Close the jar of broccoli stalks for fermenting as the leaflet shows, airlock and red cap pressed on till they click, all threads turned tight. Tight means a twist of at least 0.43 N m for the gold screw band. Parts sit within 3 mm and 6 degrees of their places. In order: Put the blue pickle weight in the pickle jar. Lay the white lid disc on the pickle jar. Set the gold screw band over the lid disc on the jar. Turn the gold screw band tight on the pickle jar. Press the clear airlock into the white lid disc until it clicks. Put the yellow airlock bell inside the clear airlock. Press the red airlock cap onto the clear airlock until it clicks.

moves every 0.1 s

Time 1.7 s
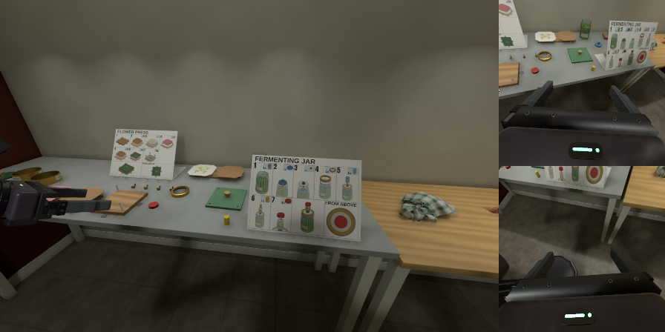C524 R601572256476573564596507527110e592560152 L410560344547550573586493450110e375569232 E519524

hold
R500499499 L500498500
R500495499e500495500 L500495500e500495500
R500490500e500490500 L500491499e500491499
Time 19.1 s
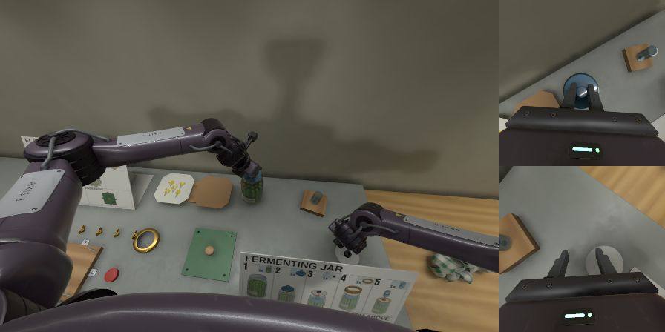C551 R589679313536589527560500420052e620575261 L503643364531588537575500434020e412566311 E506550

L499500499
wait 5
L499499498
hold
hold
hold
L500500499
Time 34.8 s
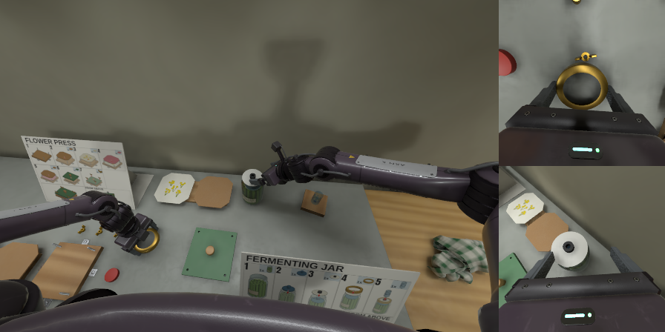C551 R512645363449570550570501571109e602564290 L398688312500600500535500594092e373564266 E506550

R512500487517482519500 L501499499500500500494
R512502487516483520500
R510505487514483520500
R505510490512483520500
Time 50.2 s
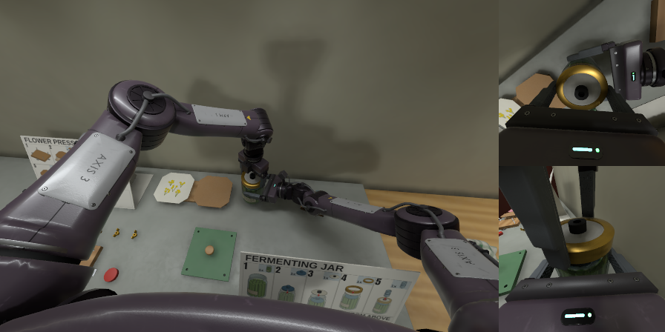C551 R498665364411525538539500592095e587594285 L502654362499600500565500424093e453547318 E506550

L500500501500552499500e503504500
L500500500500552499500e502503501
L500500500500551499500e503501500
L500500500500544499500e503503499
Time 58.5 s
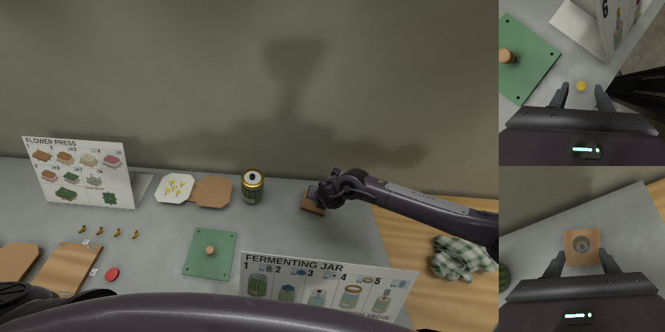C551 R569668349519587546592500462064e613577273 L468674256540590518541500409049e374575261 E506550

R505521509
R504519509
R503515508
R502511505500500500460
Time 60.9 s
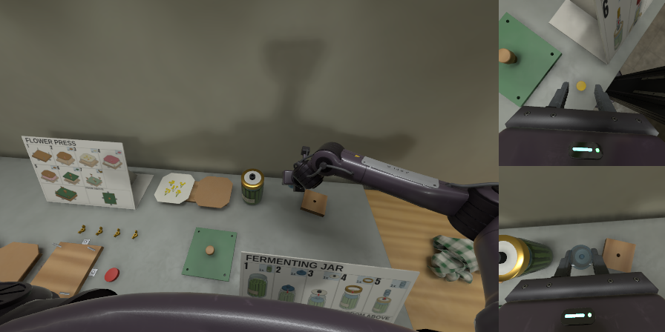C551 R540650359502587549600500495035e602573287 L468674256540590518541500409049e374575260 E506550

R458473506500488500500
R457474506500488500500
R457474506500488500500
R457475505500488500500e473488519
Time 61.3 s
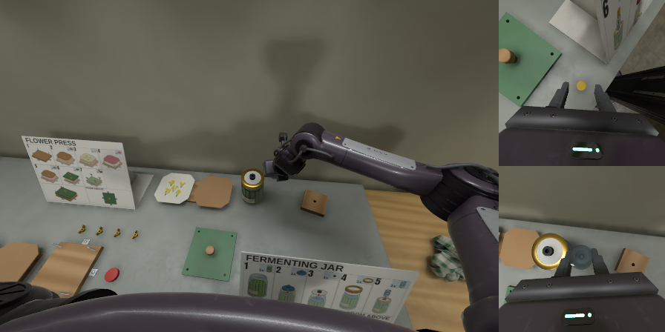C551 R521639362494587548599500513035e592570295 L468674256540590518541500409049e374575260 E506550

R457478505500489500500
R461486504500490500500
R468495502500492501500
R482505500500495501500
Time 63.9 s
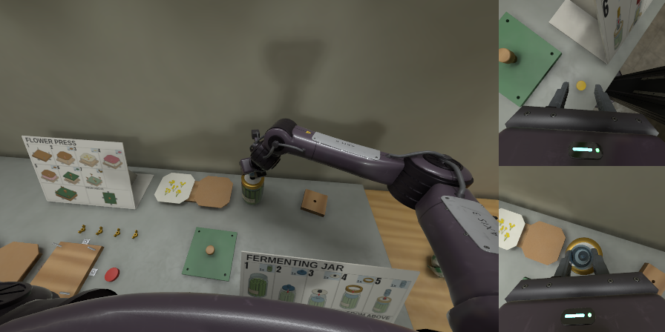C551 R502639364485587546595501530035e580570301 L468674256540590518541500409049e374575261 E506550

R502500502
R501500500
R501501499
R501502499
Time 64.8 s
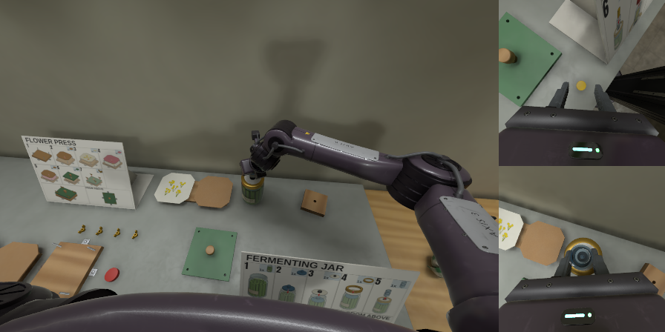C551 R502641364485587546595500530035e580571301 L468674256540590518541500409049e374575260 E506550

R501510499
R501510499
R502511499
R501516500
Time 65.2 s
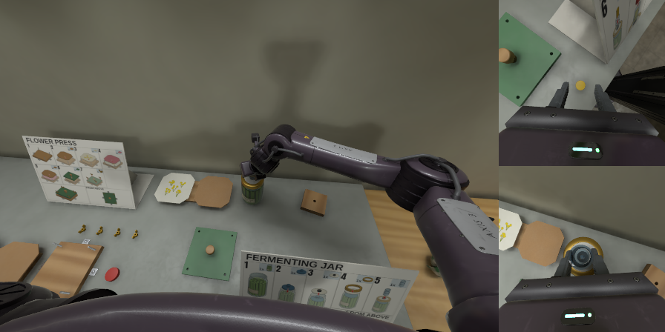C551 R501643365485587547595500530035e580572302 L468674257540590518541500409049e374575261 E506550

R501520500
R502524500
R502524500
hold
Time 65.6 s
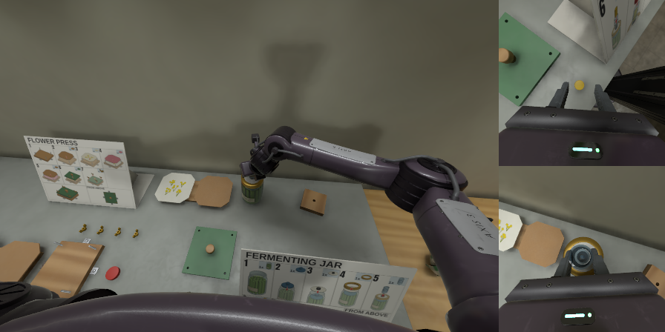C550 R501644366485586549596500529035e580573303 L468674258540590519541501409049e374575263 E506550

hold
R502515500
R502507500
R501502500
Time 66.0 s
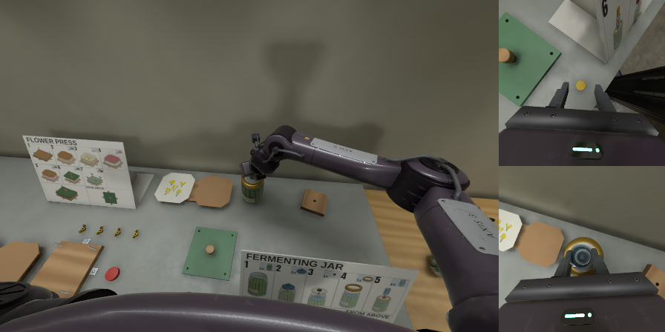C551 R502643365485586548596500529035e580572301 L468674257540590518541500409049e374575261 E506550

R501498499
R501497498
hold
hold
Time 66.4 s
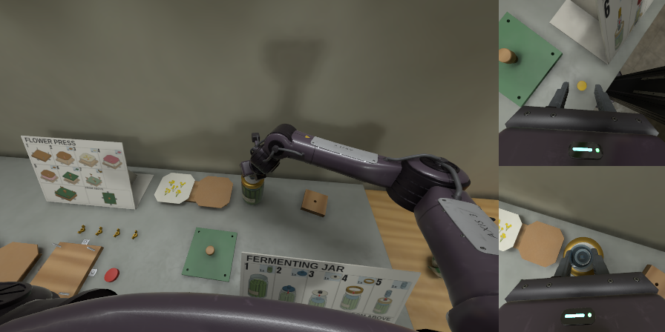C551 R502643364485587547595500530035e580572300 L468673256540590518541500409049e374575260 E506550

hold
hold
L504506499
L506512500
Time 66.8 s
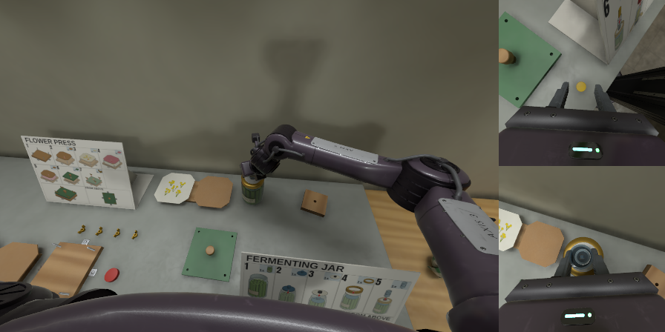C551 R502643364485587547595500530035e581572300 L469675256540590518541500409049e374576260 E506550

L507513500
R502497498499500499519 L507511500500500500470
L504507500
L502503499
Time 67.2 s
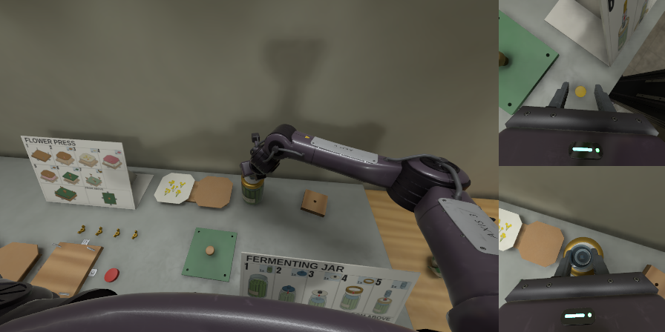C551 R502643364485587547595500530040e580572300 L470679257540590518541500409047e377581262 E506550

hold
R501500497
hold
L500500500500500500497
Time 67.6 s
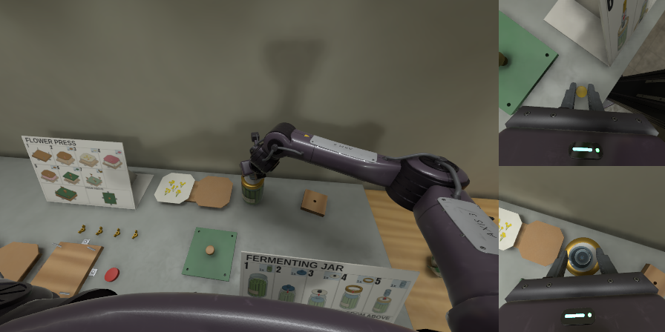C551 R502642364486587546595500530054e580571301 L471680257540590518541500409021e377581263 E506550

hold
hold
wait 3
R502500498 L502500498
hold
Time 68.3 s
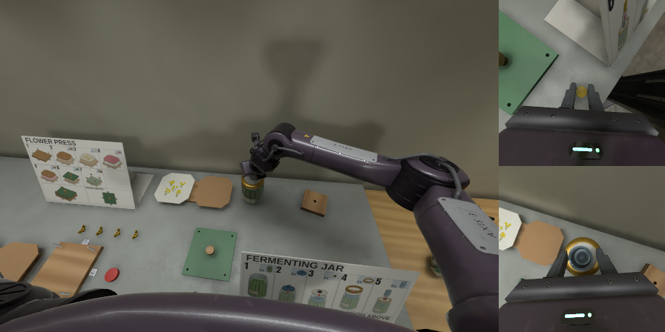C551 R502643364486587546595500530054e580571301 L471680257540590518541500409021e377581263 E506550

hold
hold
R503492495 L501491500
R505484490 L500482504500499500500
R512478484 L499478518500497500500
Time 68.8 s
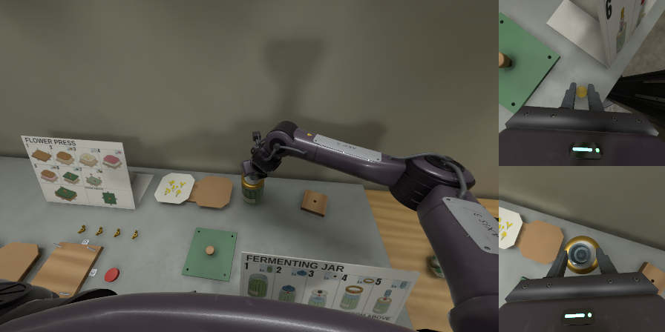C551 R503640362486587546595500530054e582570300 L471676258540590518542500409021e376578262 E506550

R521479481 L498478534500496500500
R534493486500501501500 L500479544500495500500
R544509492 L503481549500495500500
R549516498501501500500 L507482550500495501500
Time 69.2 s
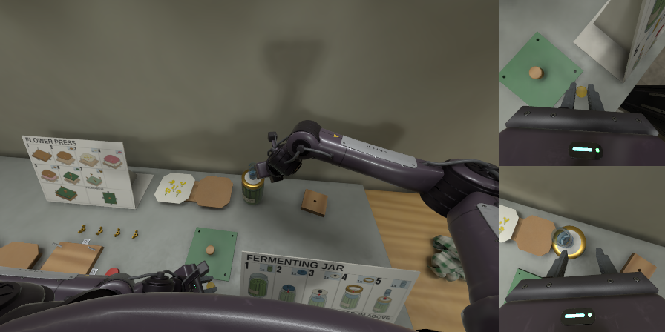C551 R516637356485587547596501529054e595569294 L471667276539590521548500412021e373569264 E506550

R549514502501501500500 L509481549500495501500
R547511505 L510479547500494500500
R542507506500501500500 L511478545500494500500
R532504505 L513478544500495500500e515501533
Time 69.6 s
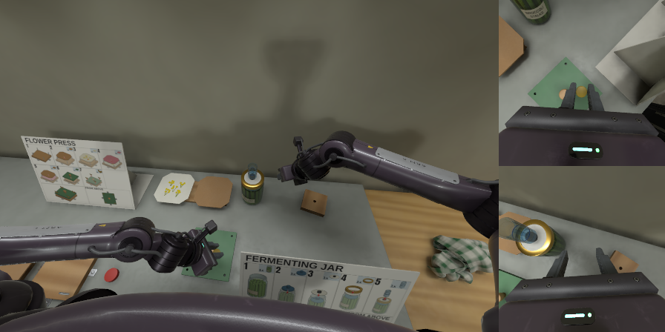C551 R536642358486587548596500527054e607569283 L474658298537590525555500417021e376569272 E506550

R521503503 L515477544499495500500
R510501502501500500500 L516475543499495500500
R503500500 L517474542500495500500
L518473541500495501500
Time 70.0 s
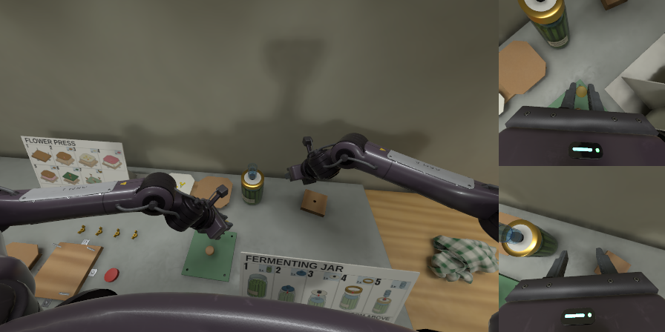C551 R542643360486587548596500527054e610569280 L482647317536590527561499421021e384569286 E506550

L519472539500495501500
L519471539500495500500
L519470539500495500500
L520469539501495500500
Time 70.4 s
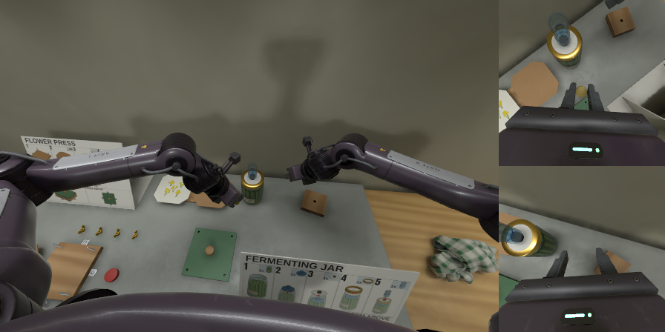C551 R542643359486587548596500527054e610569280 L490635335533590529567499426021e395567299 E506550

L520469538501495500500e529486525
L520470538500496500500e529484523
L520470538500496500500
L519474536500496500500
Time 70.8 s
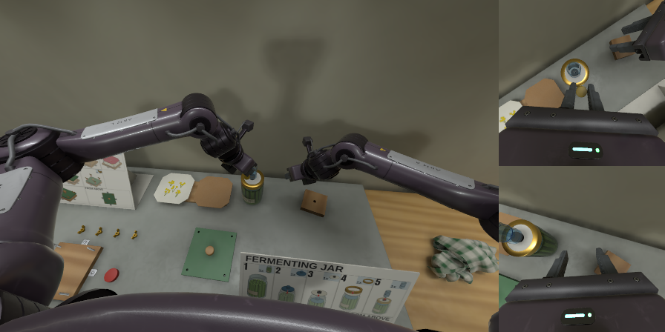C551 R542643359486586548596500527054e610569280 L499621353531590531572499430021e407560309 E506550

L516481532501496500500
L509496520
L502509506
L499512499
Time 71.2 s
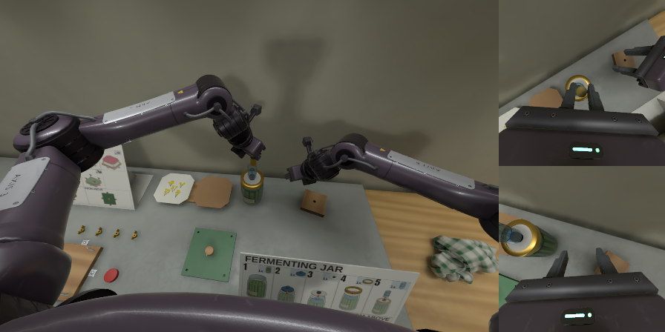C551 R541643359486586548596500527054e610569280 L503619362530590533574500433021e414559312 E506550

L498508499
L499504499
hold
hold
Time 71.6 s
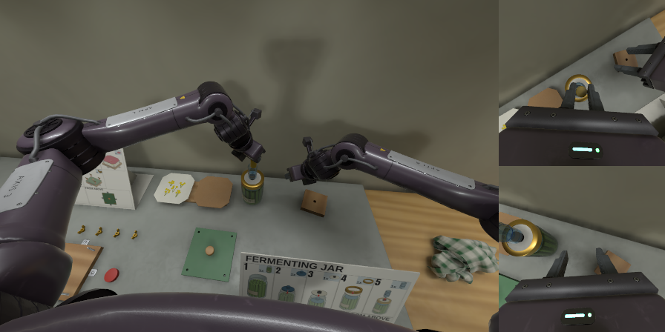C551 R542643359486586548596500527054e610569280 L504622362530590533574500433021e414560312 E506550

hold
hold
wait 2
L499499499
R498499499 L498498499
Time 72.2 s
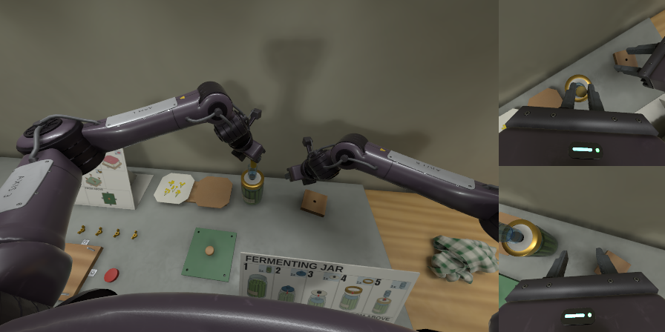C551 R542643359486586548596500527054e610569280 L504621362530590533574500433021e414560312 E506550

hold
hold
L499499499
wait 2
L498501501
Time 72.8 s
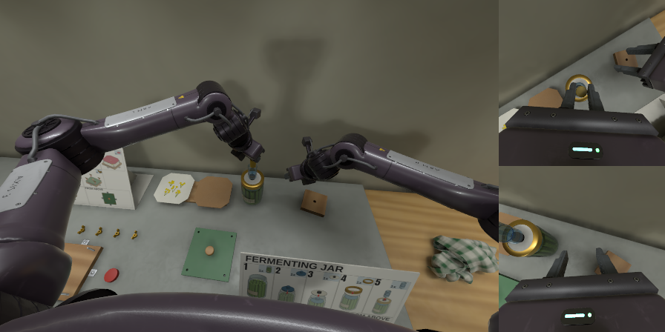C551 R541643359486586548596500527054e610569280 L503621362530590533574500433021e414560312 E506550

L498504502
L498507501
L499510499
L499511498
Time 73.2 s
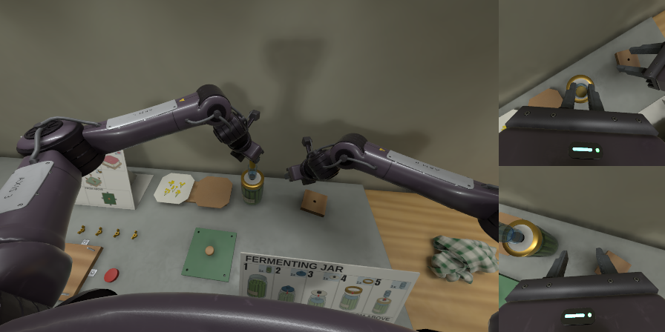C551 R541643359486586548596500527054e610569280 L503624363530590533574500433021e414561312 E506550

L500511498
L500510499
L499510499
L499508499
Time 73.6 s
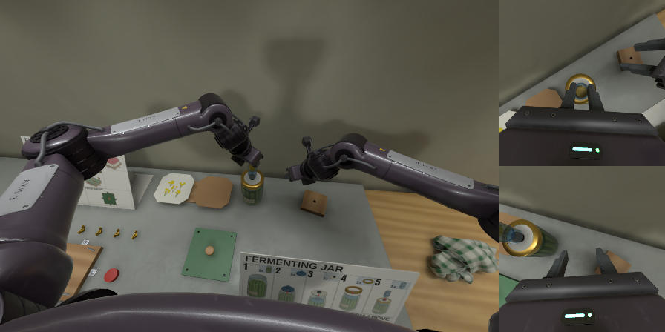C551 R541643359486586548596500527054e610569280 L503629363530590533574500433021e414563312 E506550

L500506499
hold
hold
hold
L499499499500500500512
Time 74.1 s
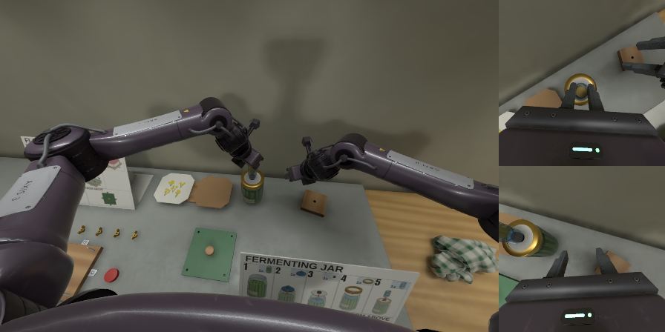C551 R541643359486586548596500527054e610569280 L503631363530590533574500433021e414564311 E506550

hold
hold
hold
hold
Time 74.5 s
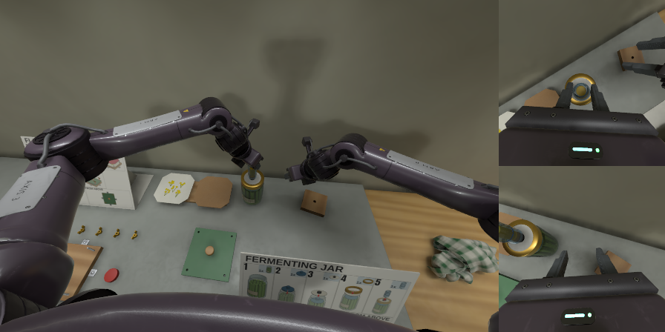C551 R541643359486586548596500527054e610569280 L503631363530590533574500433033e414564311 E506550

hold
hold
hold
L497491495
L493484491500499500500
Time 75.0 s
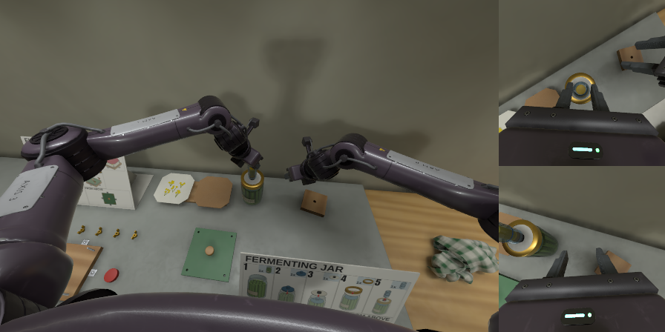C551 R541643359486587548596500527054e610569280 L502629362530590533574500433033e413564311 E506550

L484481486500496500500
L474486480500493500500
L465498475500489500500
L460510472500486500500
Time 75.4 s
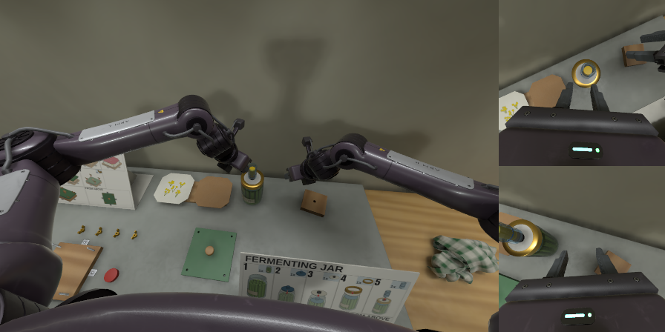C551 R541643359486586548596500527054e610569280 L490626354525589537583500444033e404562307 E506550

L458517472499486500500
L458518473499485500536
L459518472500485500500
L459519472500485500500
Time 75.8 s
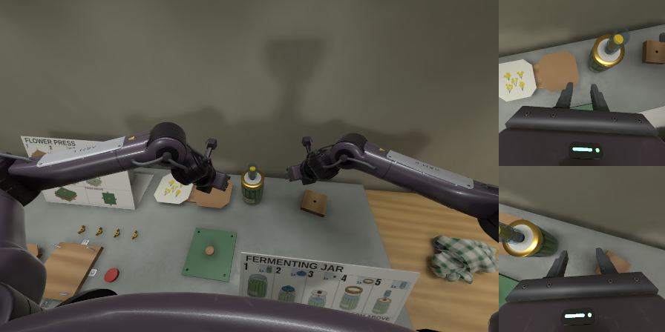C551 R541643359486587548596500527054e610569280 L472634342517590541593499464036e390565295 E506550

L459519472500485500500
L459518472500485501500
L460518472500485501500
L460518471500485500500
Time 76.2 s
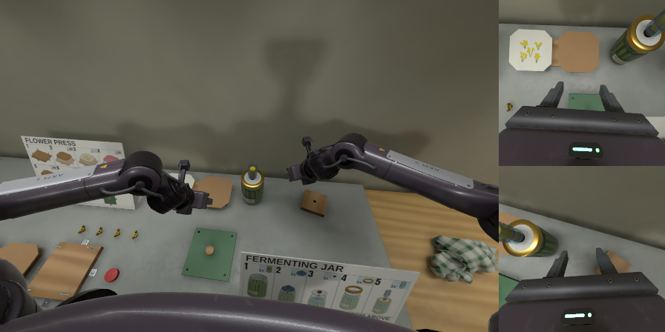C551 R541643360486586548596500527054e610569280 L454642330507590544599500486069e380565281 E506550

L459518471500485500500
L459518471500486500500
L459518471500486500500
L459517471500485500500
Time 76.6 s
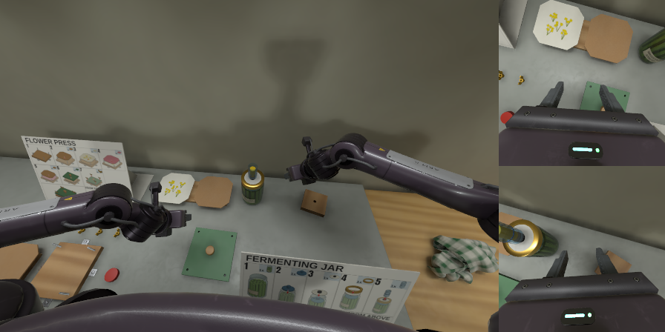C551 R541643360486586548596500527054e610569281 L436650318497590544600499509069e371559263 E506550

L460517472500485500500
L460517471500485500500
L460517471500485500500
L460517471500486500500
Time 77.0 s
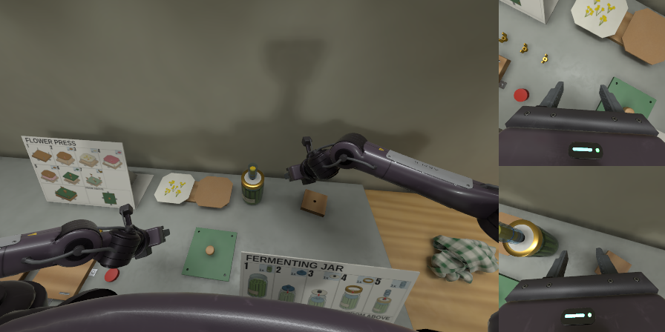C551 R541643360486587548596500527054e610569281 L418658305487590542595500531069e368550249 E506550

L460517471500486500500e500485481
L459517471500485500500e501489484
L459517471501485500500
L460517470500485500500
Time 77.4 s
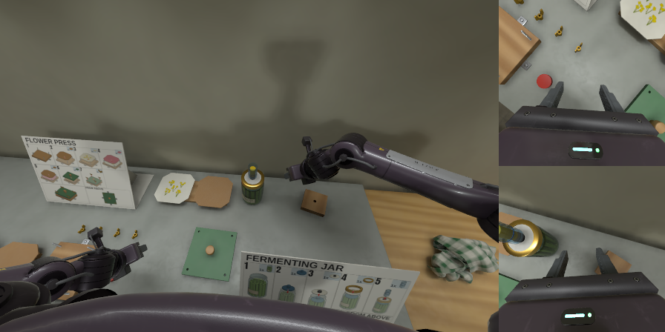C551 R541643360486587548596500527054e610569281 L399666293478590538586500551069e369543241 E506550

L461517470500485500500
L461518472500485501500
L464520476500486501500
L469522482500488500500
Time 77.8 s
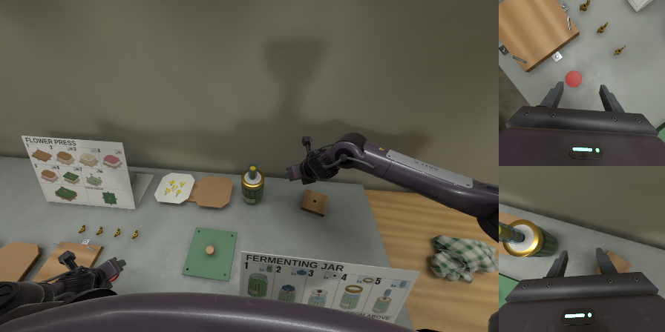C551 R541643360486586548596500527054e610569281 L382674282470590532573500569069e369543242 E506550

L479520492
L491516500500498500500
L498508502
L500502500
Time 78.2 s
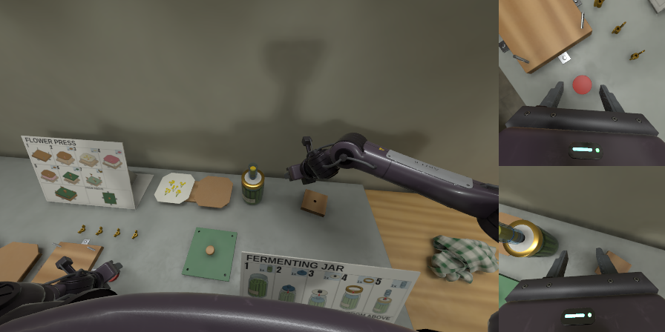C551 R542643360486587548596500527054e610569281 L378680282469590531570500572069e369547245 E506550

hold
hold
hold
hold
L502499500
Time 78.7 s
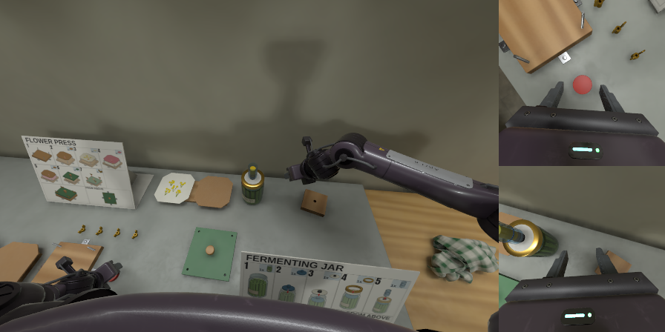C551 R542643360486587548596500527054e610569281 L378680282469590531570500572069e368547245 E506550

hold
L502499499
hold
hold
hold
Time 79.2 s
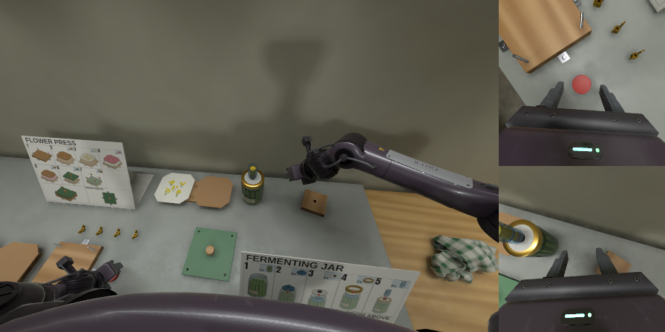C551 R541643360486587548596500527054e610569281 L378680282469590531570500572069e368547245 E506550

L499506501
L497512503
L496513503
L496511503500500500460
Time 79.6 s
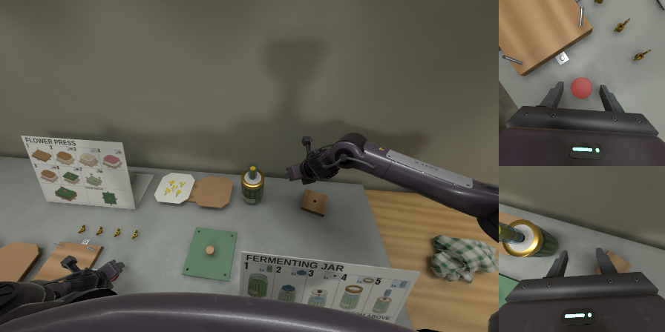C551 R542643360486587548596500527054e610569281 L377685283469590531570500572069e368551248 E506550

L498507502500500500460
L500503500500500500460
hold
L501499499500500500460
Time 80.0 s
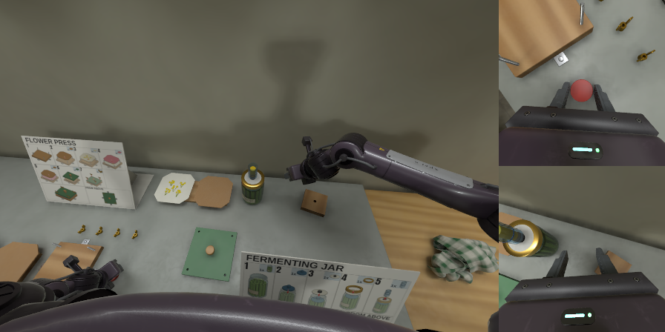C551 R542643360486586548596500527054e610569281 L376687284469590531570500572042e368553249 E506550

L501499499500500500460
L501499499500500500490
L500499499500500500490
L500499499500500500490
hold
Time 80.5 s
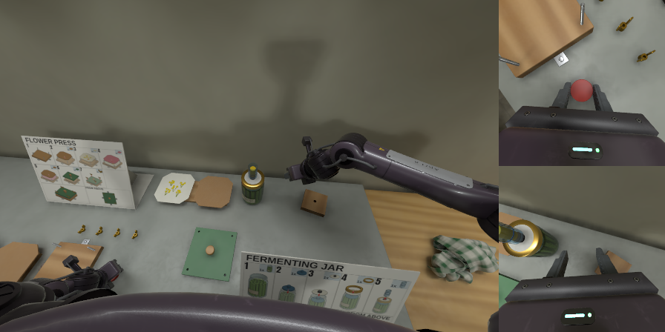C551 R541643360486587548596500527054e610569281 L376687284469590530570500572041e368552249 E506550

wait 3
L502491500
L505482502501502501500
L516478511501506501500
L529478521500510500500
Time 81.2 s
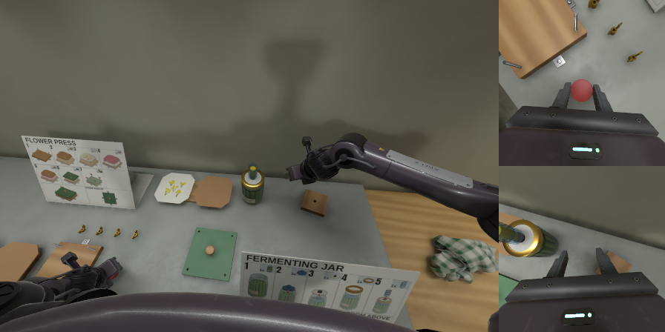C551 R542643360486587548596500527054e610569281 L379681286470590532573500569041e369548247 E506550

L538480527500512500500
L541482529500513500500
L542484530500513500500
L542484529500513500500
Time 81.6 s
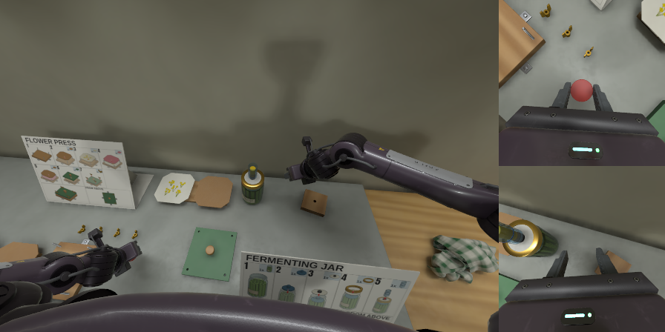C551 R541643360486587548596500527054e610569281 L396673299476590537584500554041e368549248 E506550

L543484528500513500500
L542483527500512500500
L542483527500512500500
L543483528500512500500
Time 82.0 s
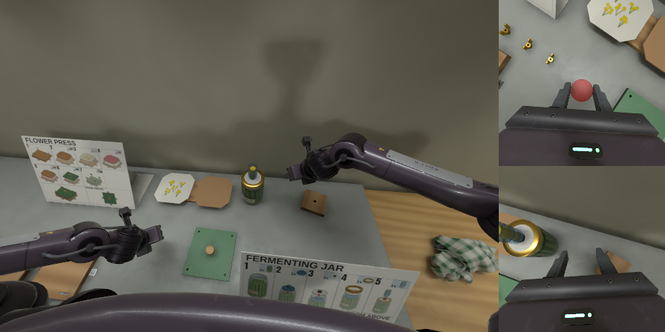C551 R541643360486587548596500527054e610569281 L415666312484590541593500536041e369555254 E506550

L543483527500512500500e507517532
L542482527500511500500
L542481527500511500500
L542482525500511500500
